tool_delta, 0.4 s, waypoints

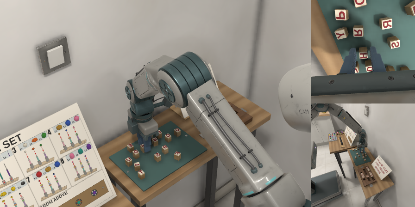R -66 1030 1020, 1 100 0, 51 -1 -86, 27. Base. Camera 1056, -2 64 76, 100 3 0

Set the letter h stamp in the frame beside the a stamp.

R500500500500500499473 B500500501
